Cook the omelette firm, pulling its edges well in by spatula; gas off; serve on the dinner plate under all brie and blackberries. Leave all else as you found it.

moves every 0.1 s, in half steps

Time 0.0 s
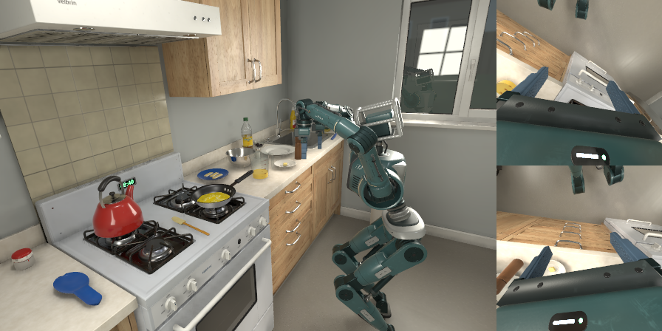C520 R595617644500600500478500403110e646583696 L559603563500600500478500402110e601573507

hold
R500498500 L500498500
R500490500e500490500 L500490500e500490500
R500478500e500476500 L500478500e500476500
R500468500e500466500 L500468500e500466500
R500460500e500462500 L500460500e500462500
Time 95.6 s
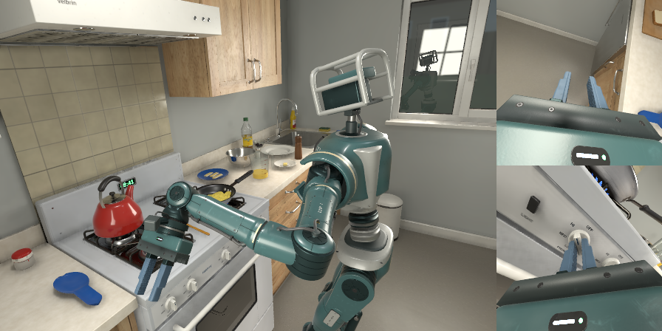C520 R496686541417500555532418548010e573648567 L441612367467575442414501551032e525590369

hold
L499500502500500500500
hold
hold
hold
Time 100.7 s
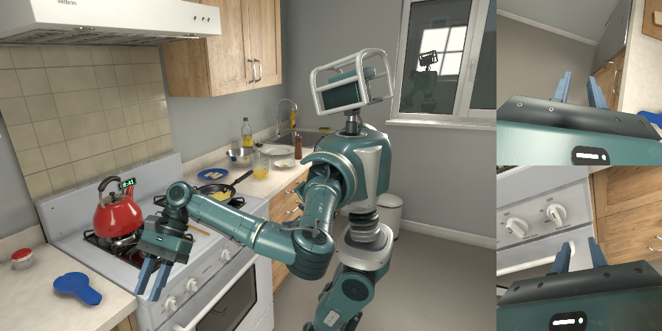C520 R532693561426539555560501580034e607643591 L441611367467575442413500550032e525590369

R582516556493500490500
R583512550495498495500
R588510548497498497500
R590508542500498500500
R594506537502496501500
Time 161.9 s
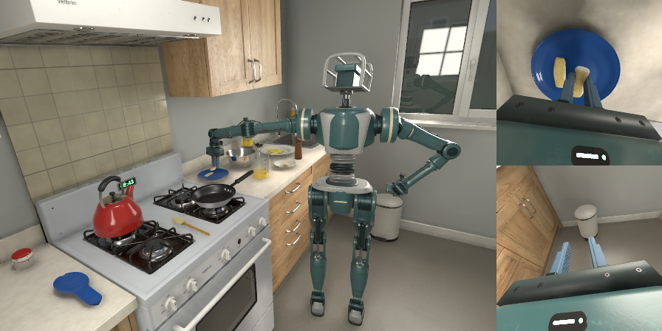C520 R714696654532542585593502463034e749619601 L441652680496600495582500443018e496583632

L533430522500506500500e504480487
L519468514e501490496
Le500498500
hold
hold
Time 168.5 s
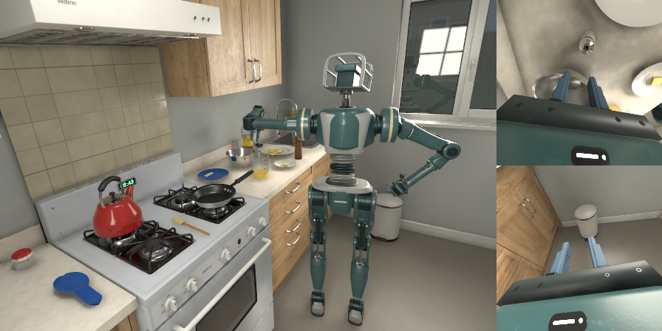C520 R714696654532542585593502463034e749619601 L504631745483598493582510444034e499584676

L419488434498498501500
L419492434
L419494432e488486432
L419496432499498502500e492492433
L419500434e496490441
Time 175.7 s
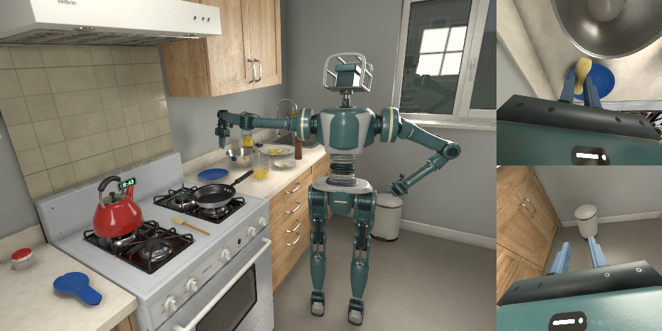C520 R714696654532542585593502463034e749619601 L452629708488599492560500420017e495576647

L570480576501522498500e499504535
L572486576501520498500e499508541
L572492576500518500500
L572496576500518500500
L574498577500518500500
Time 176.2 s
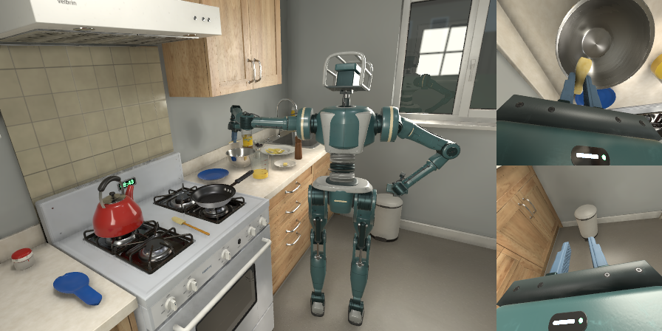C520 R714696654532542585593502463034e748619601 L471626729487599494544500410017e495578659

L574502577501516498500
L575504575501516498500
L573508574500516500500
L575510575500516500500
L575512573500514500500
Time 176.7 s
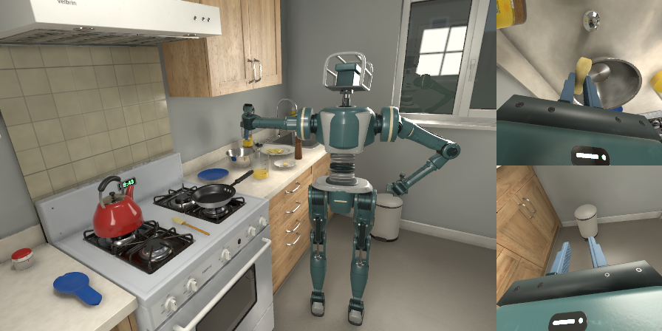C520 R714696654532542585593502463034e748619601 L491627750486599496530500405017e499582676

L575516573500514500500
L575518573500514500500
L576520571501514498500
L576522571501514498500
L574526569500516500500
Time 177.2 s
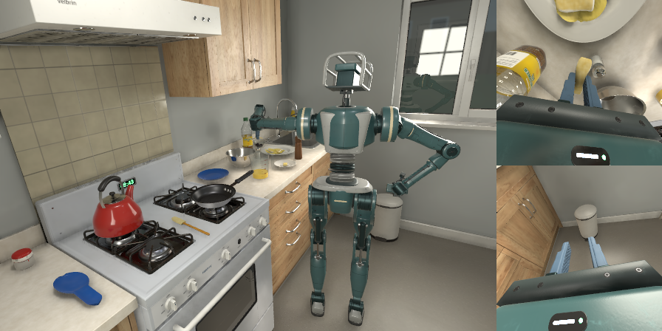C520 R714696654532542585593502463034e748619601 L512632770487599497517500401017e509588696

L576530569500516500500
L575532567500514500500
L575536565502514501500
L574540562502516501500
L573546558500516500500
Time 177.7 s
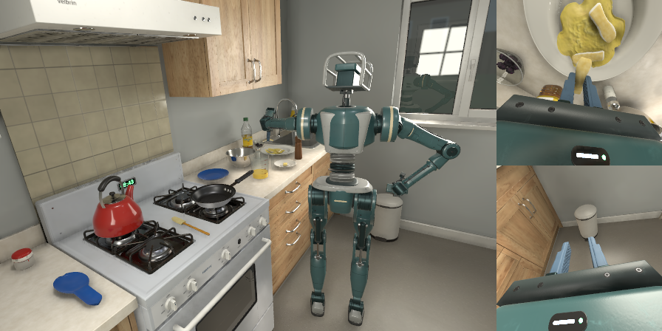C520 R714696654532542585593502463034e748619601 L532642788486599499502500400017e526593713

L570554553500516500500
L556560538502514501500
L539560525502510501500
L518552511500506500500
L507540504
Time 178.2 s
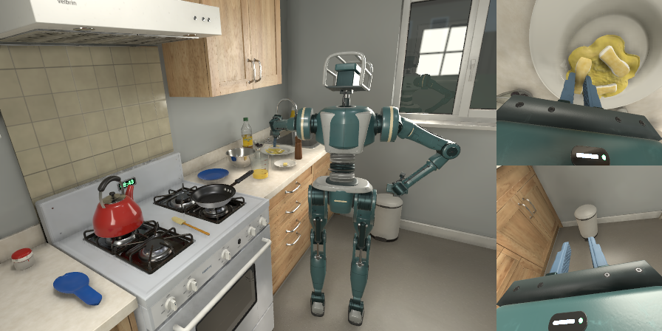C520 R714696654532542585593502463034e748619601 L543657795486599501493499400017e542598721

L500530500
L500520500
L500510500
hold
hold
hold
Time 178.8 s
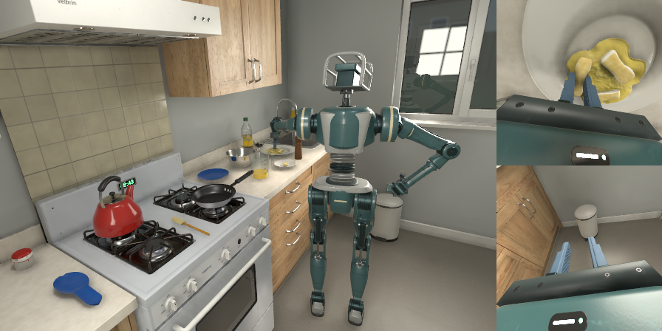C520 R714696654532542585593502463034e748619601 L543660796486599501493500400017e543600721

L500500500500500500517
hold
hold
hold
hold
hold
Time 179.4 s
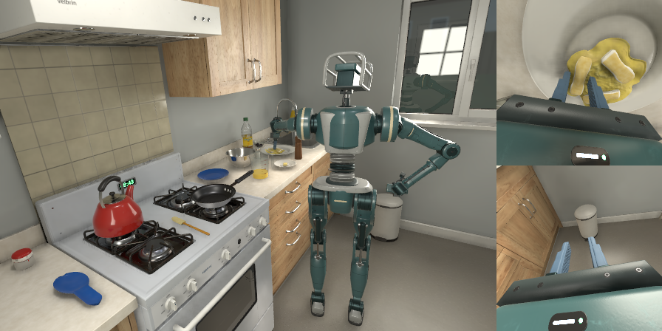C520 R714696654532542585593502463034e748619601 L543660796486599501493500400034e543600721

L500486500
L500470500
L498452499502498501500
L491442495501494502500
L467436476504488509500
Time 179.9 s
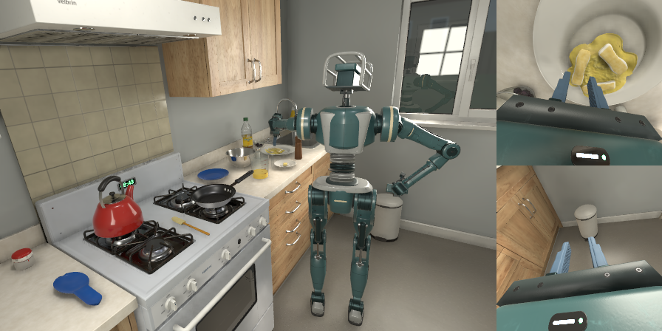C520 R714696654532542585593502463034e748619601 L542651795485599501494501400034e540597720

L442436457506482514500
L425442442509480513500
L424450437509480511500
L425452435509480511500
L429450436509482511500
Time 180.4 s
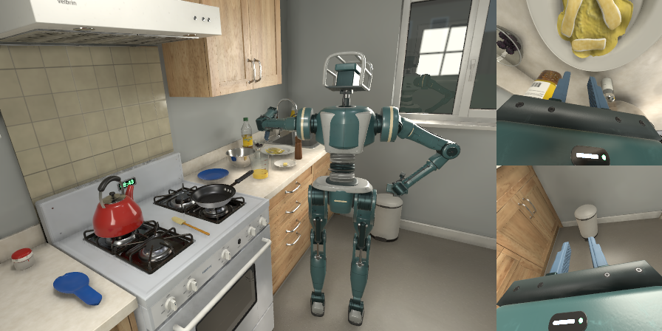C520 R714696654532542585593502463034e748619601 L524636780473596506512509401034e517591705

L442456446507486510500
L457468461506490508500
L479482480503494503500
hold
hold
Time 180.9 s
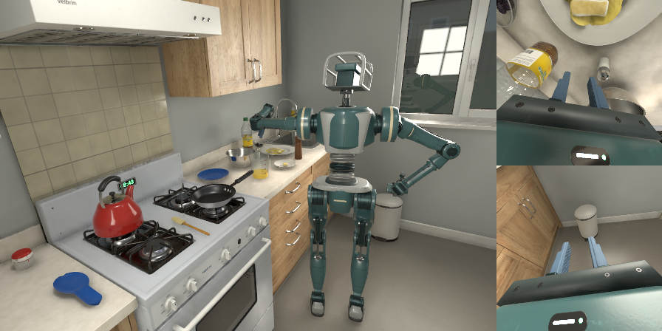C520 R714696654532542585593502463034e748619601 L515629771467594508519515403034e509588696

hold
B501500500
B507497500
B520493500
B534489500
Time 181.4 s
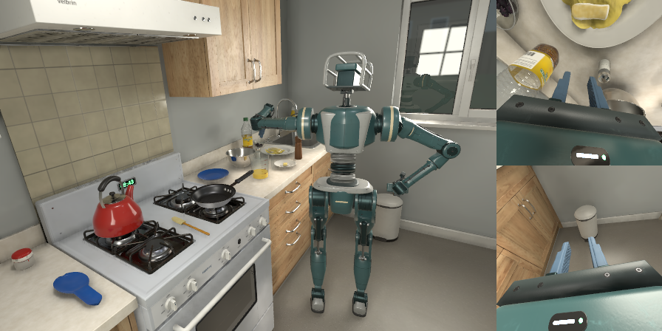C520 R716696656533542585593502463034e751619604 L517629773468594508519515403034e512588699

B545485500
B552482500
L500500500 B556481500
B554481500
B549483500
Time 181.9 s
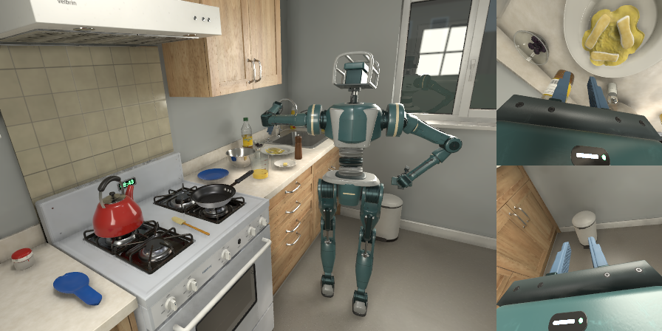C520 R732696677532542585593502463034e769619627 L533629794467594508519515403034e530588722

B540486500
B529491500
B515495500
hold
hold
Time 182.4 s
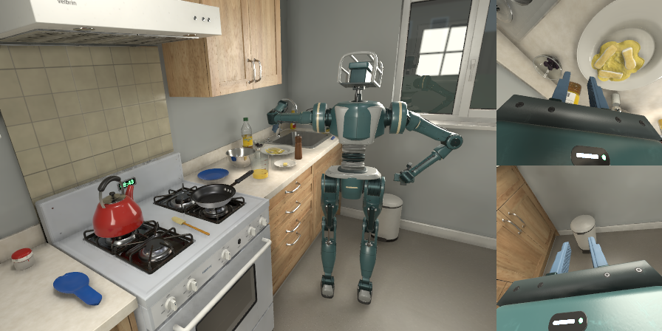C520 R743696691532542585593502463034e778619638 L544629808467594507519514403034e538588734

hold
hold
hold
hold
L498502501502500501488
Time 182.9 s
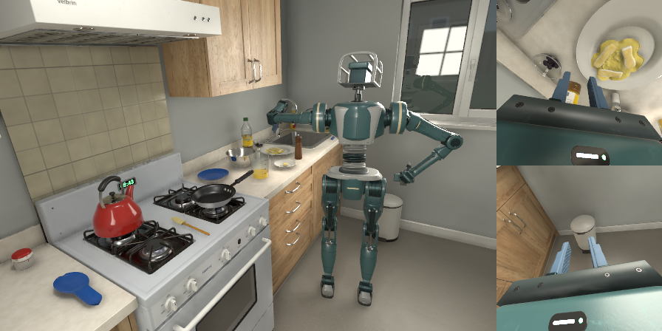C520 R743696690532542585593502463034e777619638 L543629807467594508519515403034e538588733

L482514512504498507500
L465528521506496514500
L445544534512496522500
L432552541517496530500
L436556536514496525500
